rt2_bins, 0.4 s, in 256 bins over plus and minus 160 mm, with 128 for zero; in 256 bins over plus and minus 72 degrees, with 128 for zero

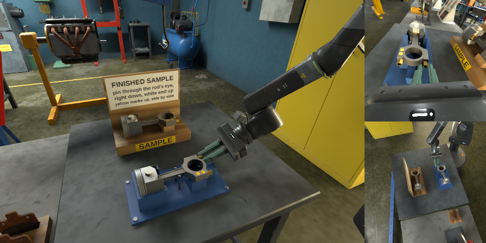R 620 -178 54, 82 37 -44, 50 -84 22, 14. Base. Camera 628 290 465, 11 -85 -52, -99 -13 1

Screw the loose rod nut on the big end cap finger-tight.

0 129 128 127 200 165 142 233 128 128 128
